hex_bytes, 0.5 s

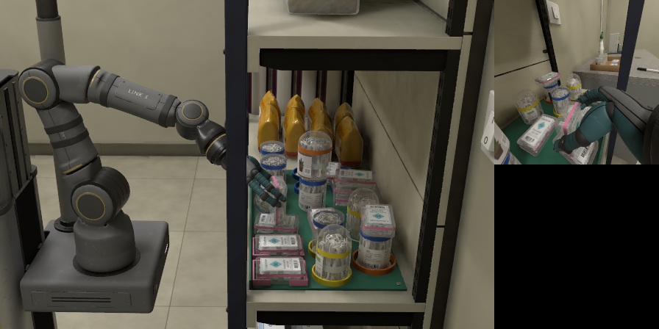R 57 542 1117, 76 64 9, 12 0 -99, 69, tips 13 -2 105, 18 80 105, 4 80 105. Base. Camera 631, 0 40 92, 100 0 0

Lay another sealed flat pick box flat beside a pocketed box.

7068058D580080080063F7F68378017F37B580180177F801800800800
